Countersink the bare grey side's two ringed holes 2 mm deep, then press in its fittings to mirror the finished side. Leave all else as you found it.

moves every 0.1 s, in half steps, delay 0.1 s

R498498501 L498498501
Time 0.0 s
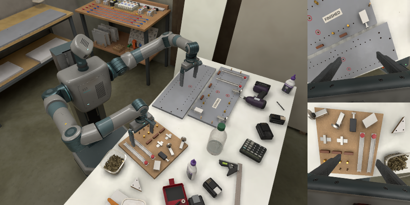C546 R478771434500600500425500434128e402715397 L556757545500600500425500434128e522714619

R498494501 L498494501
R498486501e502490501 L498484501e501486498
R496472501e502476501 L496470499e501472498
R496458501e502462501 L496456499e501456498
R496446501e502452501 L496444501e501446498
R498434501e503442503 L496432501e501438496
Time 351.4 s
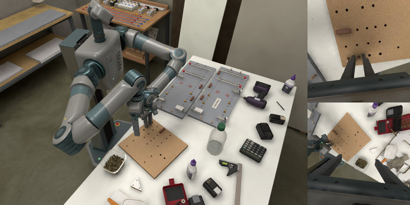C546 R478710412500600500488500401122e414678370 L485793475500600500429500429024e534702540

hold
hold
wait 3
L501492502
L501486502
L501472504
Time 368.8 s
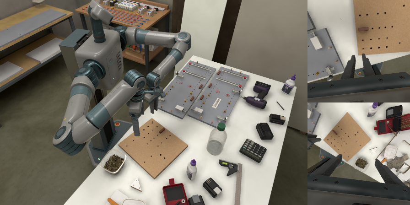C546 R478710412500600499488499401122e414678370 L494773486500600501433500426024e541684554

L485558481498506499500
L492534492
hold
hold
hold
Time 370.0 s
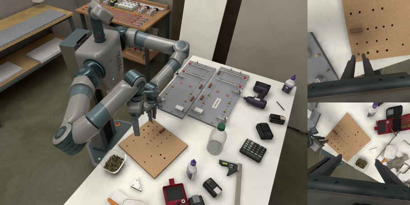C546 R478710412500600500488500401122e414678370 L492785482500600500429500429024e539693548

hold
L499510502
L499522502
L499534502e496520495
L499536502
L499532502
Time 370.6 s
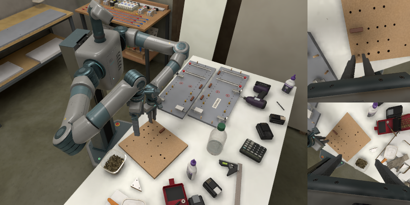C546 R478710412500600500488500401122e414678370 L492789482500600500429500429024e539695548

L499524502
hold
hold
hold
hold
L499500502500500500476
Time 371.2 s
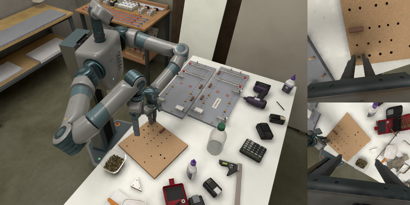C546 R478710412500600500488500401122e414678370 L492793482500600500429500429024e538698548

hold
hold
L499498502
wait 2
L499492502
L499484502
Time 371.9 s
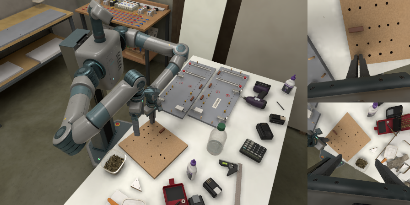C546 R478710412500600500488500401122e414678370 L492793482500600500429500429006e538698548

L499470502
L501458504
L507438511
L512420520
L519404532500498500500e514430538
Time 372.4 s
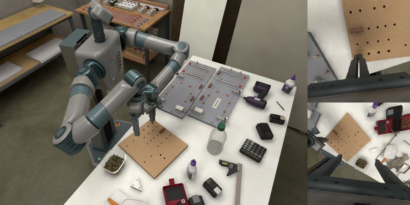C546 R478710412500600500488500401122e414678370 L492785483500600500429500429006e540692550

L528394542
L538396554500496500500
L545404567502496501500
L555426580502496501500
L564446590502496499500
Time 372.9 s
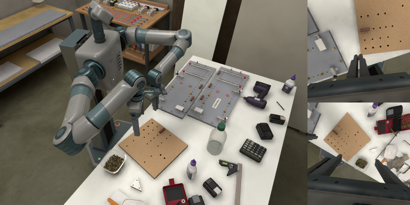C546 R478710412500600500488500401122e414678370 L500764493500600500431500428006e544677566

L571470601500496500500
L577486608500496500500e513486633
L579496615500496500500e507496641
L581498615502496499500e501500641
L581500615502496499500e493504641
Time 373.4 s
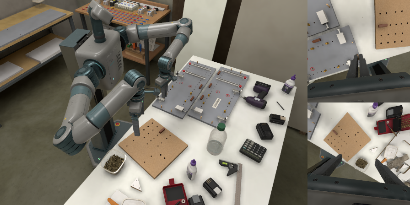C546 R478710412500600500488500401122e414678370 L514759512500600500433500426006e547674589

L581498615502496499500
L581498615502496499500
L581498615
L581498615499496498500
L581498615499496498500e460506619
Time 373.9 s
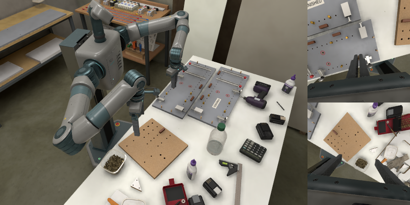C546 R478710412500600500488500401122e414678370 L532759536499600500435500424006e543675619

L581500615499494498500e457508609
L581498615e456508597
L581500615502496499500e456510589
L581500615502496499500e456510580
L583498614e456512574
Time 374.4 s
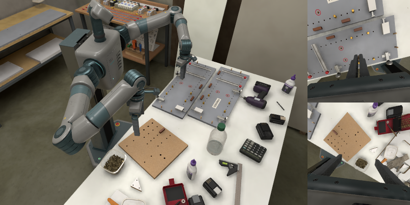C546 R478710413500600500488500401122e413678370 L551759562500600500437499422006e532678646

L581498615501496498500e458510565
L581498615501496498500e461510556
L581498615501494498500e465506547
L581498615
L580498613500496500500
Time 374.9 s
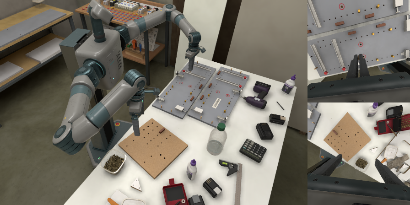C546 R478710413500600500488500401122e413678370 L567759584500600500439500420006e524679657

L580498613500496500500
L580498613
L581498615501496498500e494502508
L580500613501496498500
L580502611501496498500
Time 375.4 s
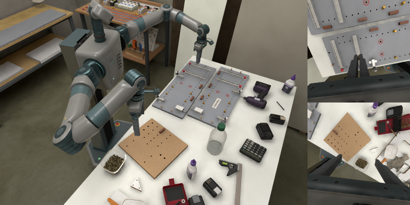C546 R478710413500600499488499401122e414678370 L586759611499600499442499419006e520681663

L578508605501496498500
L572526597501496498500
L565548588501496498500
L554576577501496498500
L546594564501496498500e532544464
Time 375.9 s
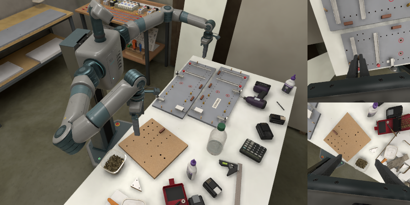C546 R478710413500600499488499401122e413678370 L601763630499600499444499417006e522684661

L538602550501496498500e531546461
L529598540e529546461
L520580528
L513560517501498498500
L506534509
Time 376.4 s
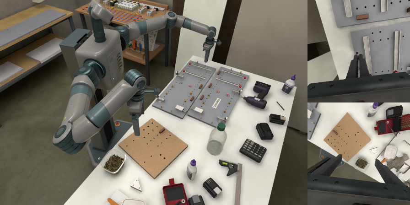C546 R478710413500600499488499401122e413678370 L609784642499600499446499416006e528695653

hold
hold
hold
hold
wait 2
L497498497
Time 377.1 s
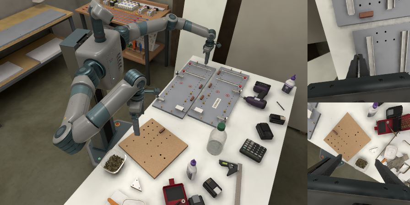C546 R478710413500600499488499401122e414678370 L610788643500600500447500415006e528696653

hold
L497496497
hold
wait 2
L498504501
L498510501
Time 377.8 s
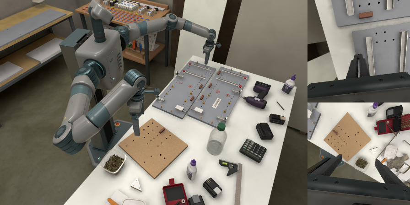C546 R478710413500600499488499401122e414678370 L610787642500600500447500415006e528696653

L498514499
L498512499
L498508499
L498508501
L496510501
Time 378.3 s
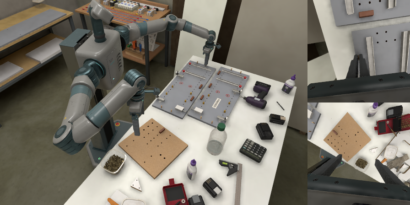C546 R478710413500600499488499401122e414678370 L610790642500600500447500415006e528698652

L496512501
hold
hold
hold
L496520501
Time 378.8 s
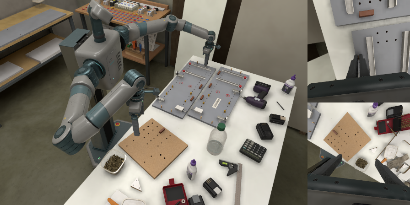C546 R478710413500600500488500401122e414678370 L610791642501600500447500415006e528698652

L496528501
L497536503
L497532503
L497524503501500502500
L498514501
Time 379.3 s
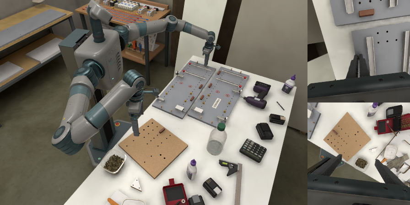C546 R477710412500600500488500401122e414678370 L610792642501600500447500415006e529699651

L498506501
L498500501
hold
hold
hold
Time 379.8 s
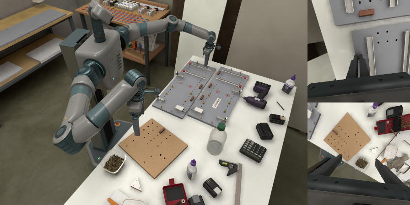C546 R478710413500600499488499401122e414678370 L610792642500600500447500415006e529699651

hold
L498500501499500498510
hold
L498498501
L498496501500500500500
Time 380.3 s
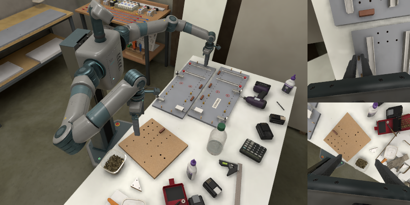C546 R478710413500600499488499401122e414678370 L610792642500600500447500415016e529699652

hold
hold
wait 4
L496498501
hold
hold
